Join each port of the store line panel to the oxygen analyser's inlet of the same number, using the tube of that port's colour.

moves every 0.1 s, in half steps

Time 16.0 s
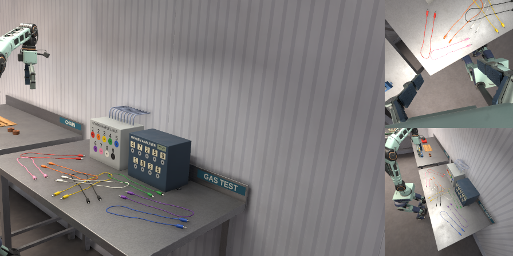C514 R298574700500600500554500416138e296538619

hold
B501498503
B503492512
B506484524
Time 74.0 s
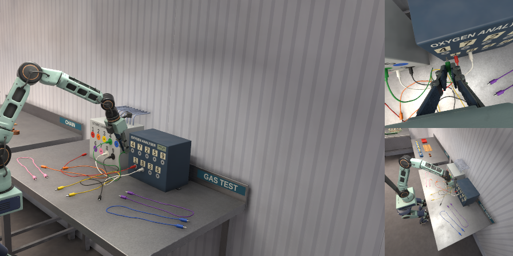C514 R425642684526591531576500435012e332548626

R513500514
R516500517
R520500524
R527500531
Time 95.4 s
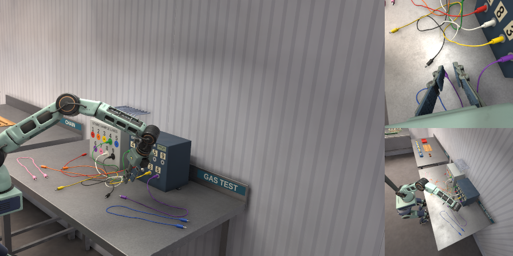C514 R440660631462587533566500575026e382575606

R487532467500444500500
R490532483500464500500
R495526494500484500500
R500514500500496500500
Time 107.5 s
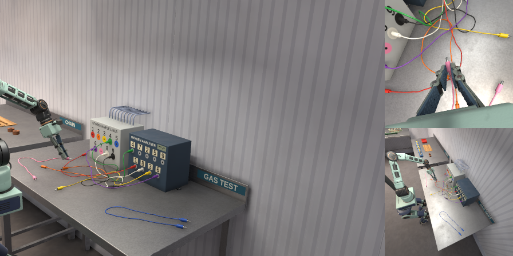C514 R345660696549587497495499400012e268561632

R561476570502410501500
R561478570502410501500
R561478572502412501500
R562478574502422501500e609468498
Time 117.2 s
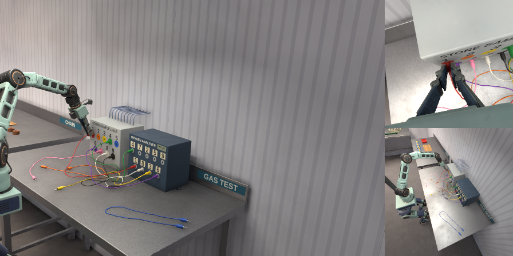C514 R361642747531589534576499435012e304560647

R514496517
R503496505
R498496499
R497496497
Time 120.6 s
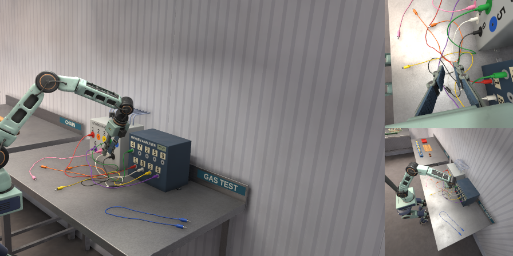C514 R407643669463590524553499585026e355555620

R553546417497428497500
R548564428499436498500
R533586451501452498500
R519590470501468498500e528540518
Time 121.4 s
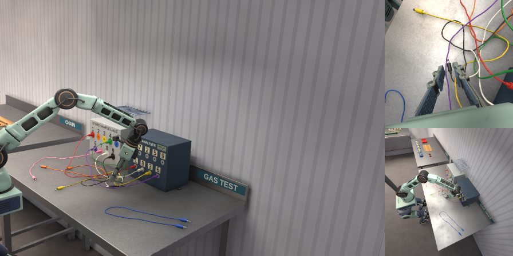C514 R418667653458591501501500600026e371571624

hold
hold
R494520500500504492492
R490538499499506483500
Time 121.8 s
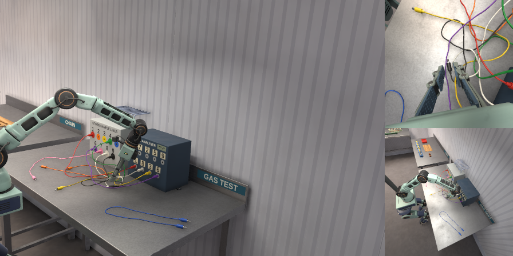C514 R418669653460592501502500600026e370570624

R494544498499504487500
R504542499
R506528500
hold
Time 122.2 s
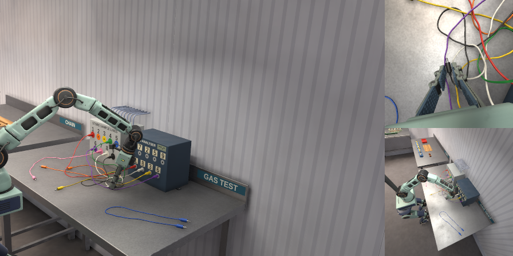C514 R417677652465594502504500600018e369570625

hold
R500500500500500500482
R500500500
hold
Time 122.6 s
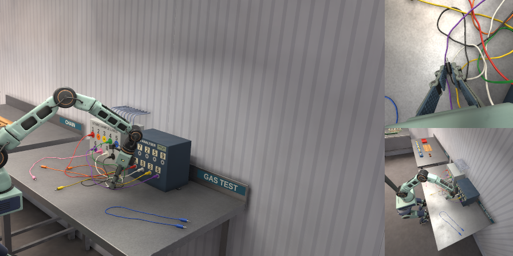C514 R417677652465594502504500600014e369570625

hold
hold
hold
hold
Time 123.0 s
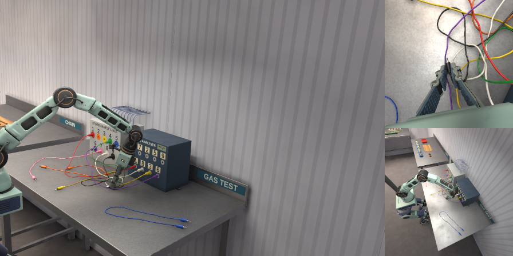C514 R417677652465594502504500600013e369570625

hold
hold
hold
R500478500
R500454500500504500500
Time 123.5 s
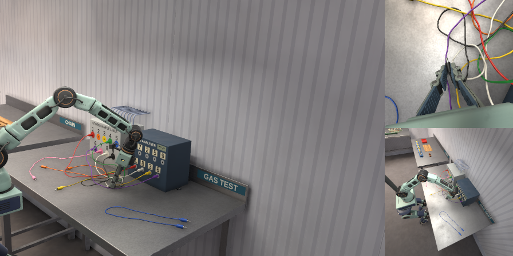C514 R417676652465594502504500600012e369569625

R500426500500526500500
R500412500500550500500
R509418498499566502500e467458476
R518434495501576502500e473468480
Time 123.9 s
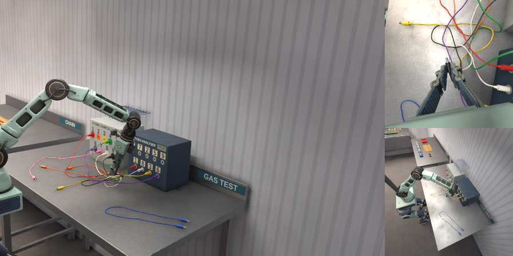C514 R418658652468594513537500593012e362560620

R533452493501580502500
R548460487501582502500
R557470483501582502500
R562478480502584501500
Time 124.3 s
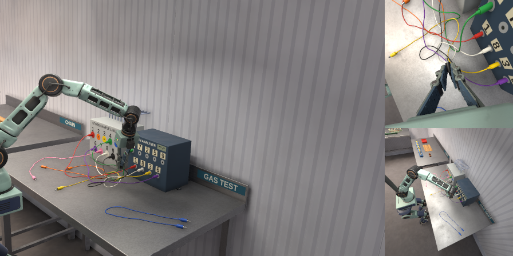C514 R428649650480593530584500554012e359556615

R562482480502584501500
R564484481502584501500
R566486479501584498500e483490510
R564486481501584498500e480494517
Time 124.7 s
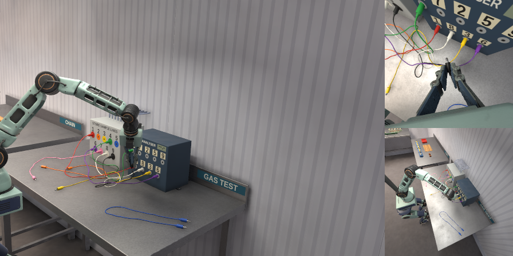C514 R442646645502593537600500493012e357554614

R566486481501582498500e484498518
R570484481502580501500e495506524
R578484489502562501500
R579488502501538498500
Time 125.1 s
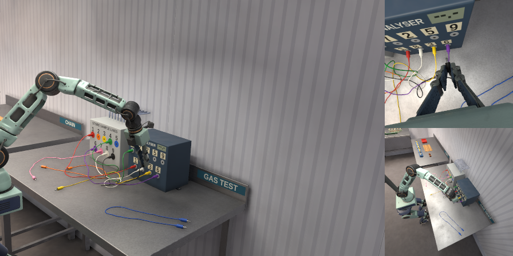C514 R457642642522592531581501441012e357556619

R557494512499518498500
R530498517
R513498512
hold
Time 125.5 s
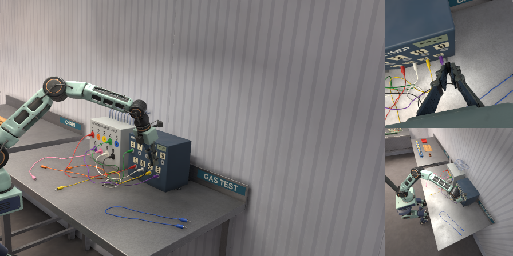C514 R466641645525592529576499435012e362561622

hold
hold
R502500509499502502500
R506500516499504504500
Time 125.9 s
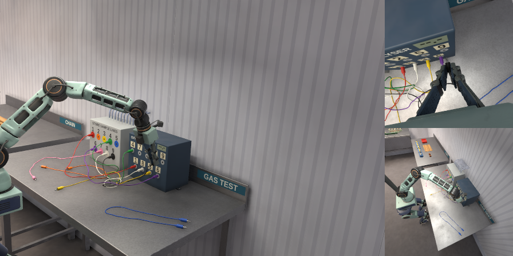C514 R466641646525592529575500434012e362561622

R512500518
R515500515
R513500514
R514500517
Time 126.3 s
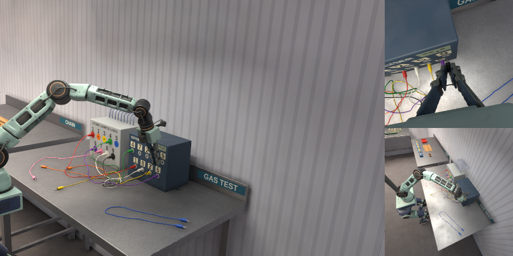C514 R469641649524593528575500434012e365565623

R520498524
R529500531
R529498535
R531498538
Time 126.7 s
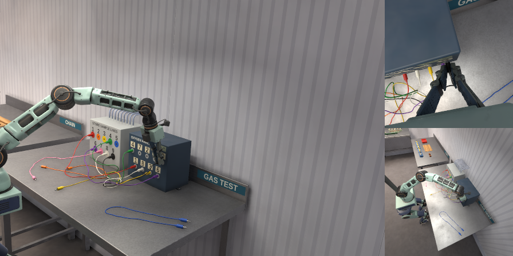C514 R471641652521594525575501434013e370571624

R529498535
R521496527
R509496513509500490500
R498496501
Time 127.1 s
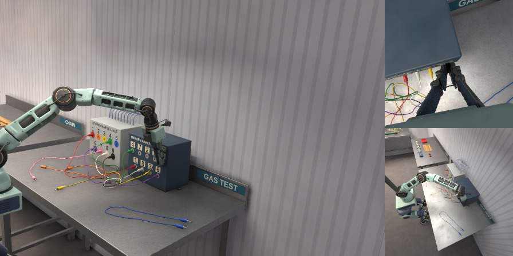C514 R472642653522594526575501434012e370570624

R493496496
R491494493
hold
hold
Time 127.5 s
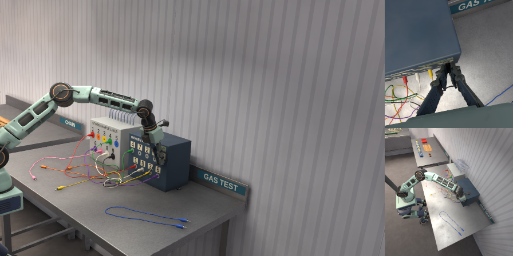C514 R472642653525592529575500433012e367567624

R493494496499500502514
hold
R493494496
R497498497
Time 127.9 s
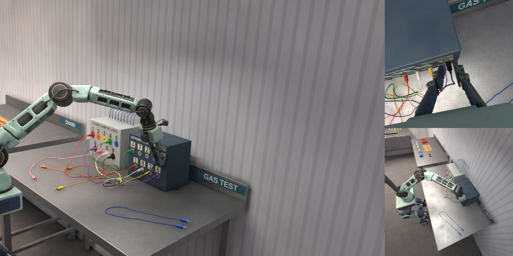C514 R471641652525593528575500433026e367566624

R499496498
R497490497
R493480494
R485470494e483488501
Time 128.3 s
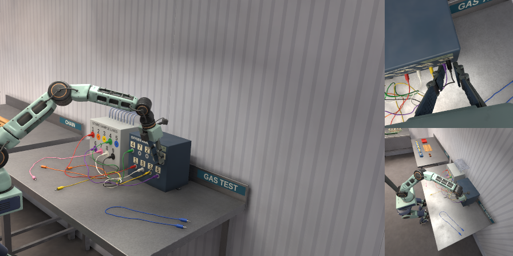C514 R470639651525593528575501433026e366565623

R456464502
R424464518500506500500
R401476534498524499500
R389496545498542501500
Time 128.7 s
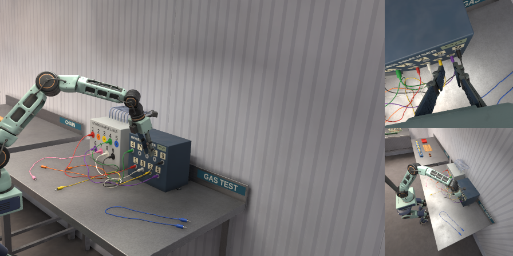C514 R455632654527592527569500428026e350555625

R390508550499560502500e377466536
R396510545499574502500e384488550
R402512543499580504500e395510561
R404518543497584503500
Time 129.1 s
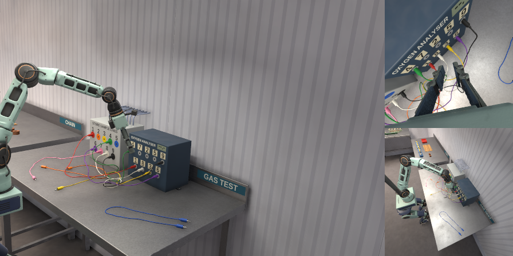C514 R432634664536593510525501403026e325551633

R404520543498584501500
R404522543498584501500
R405524541499584502500
R407526542499582502500e448578572
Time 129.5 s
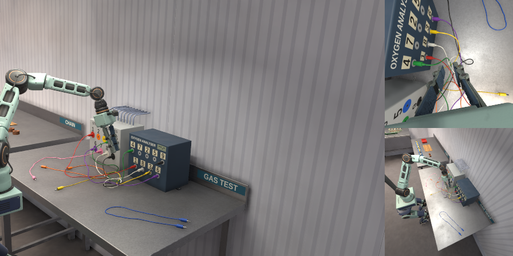C514 R411638672534593487462501407026e306562650

R407526542499582502500e463578564
R402528543499584504500e476574554
R402528543499584504500
R405526541499584502500
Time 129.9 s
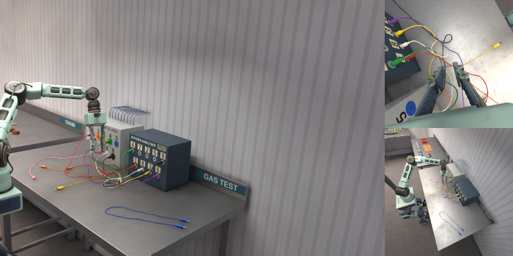C514 R390643681520593470415501447026e299578661

R405528541499584502500
R402528543499584504500
R402528545501582504500
R399528546501578502500e494514507
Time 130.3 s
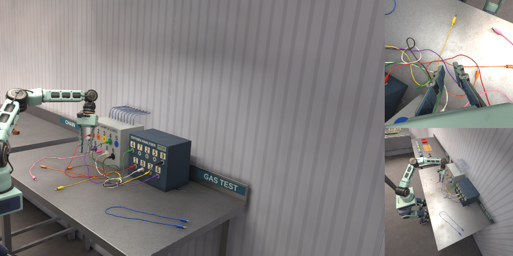C514 R369649690499593464400501506026e298586665

R393530548501566502500e479506500
R395538547501550502500e466514501
R421566536499530502500
R458588521499512502500
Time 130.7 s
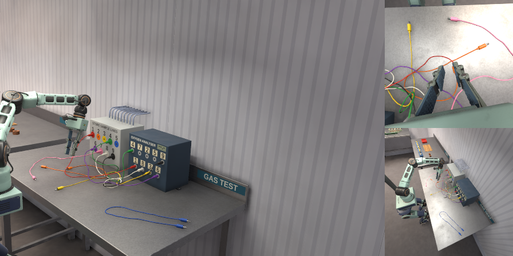C514 R348658699485593467410501543026e292590666

R487584517501504502500
R501564517
R508534515
R509512513
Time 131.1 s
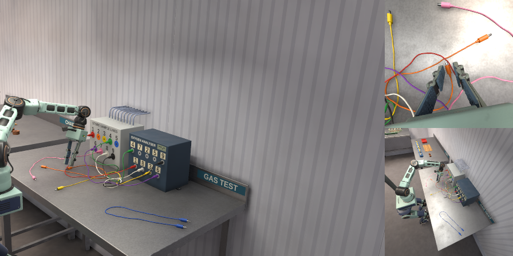C514 R347672703484593468410500544026e293596669

hold
hold
R500498500
hold
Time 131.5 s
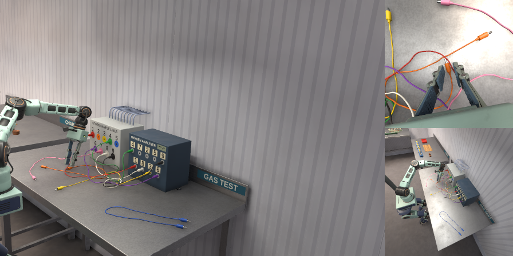C514 R348672704484593468410499544026e294597669

hold
hold
hold
R504520501498496499492
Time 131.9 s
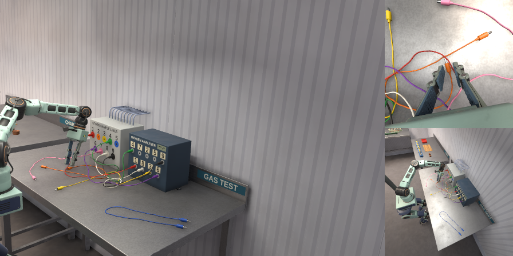C514 R348672704484593468410499544026e294596669

R508536502498492499474e500526508
R506528502
hold
hold
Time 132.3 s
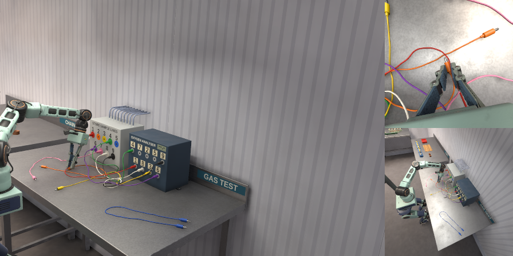C514 R349677704485593467409500541013e294600670

hold
hold
hold
hold
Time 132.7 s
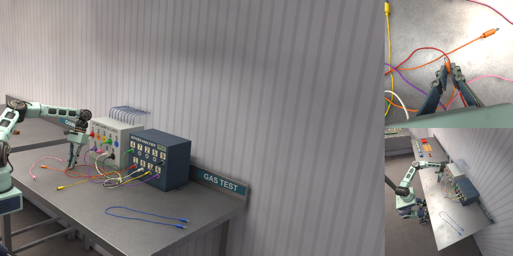C514 R349677704485593467409500541013e294600670

R498502499502500501510
R498502499502500501507
R500502500500500500500
hold
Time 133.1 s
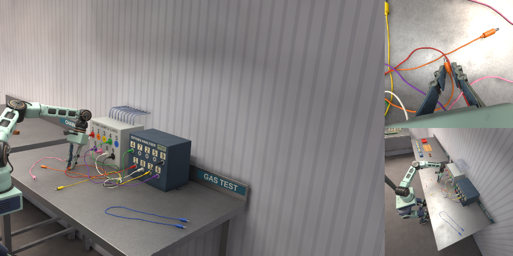C514 R349677704485593467409500541020e294600670

R499490502
R501472504
R504460507
R505462510
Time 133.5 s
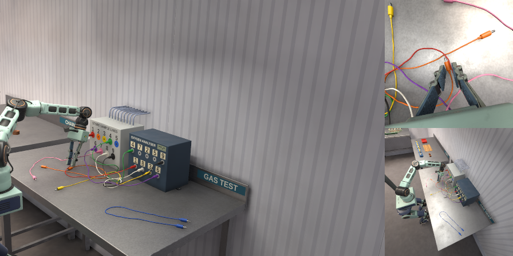C514 R349672705485593467409500541020e295598670

R505474510
hold
R499498502
hold
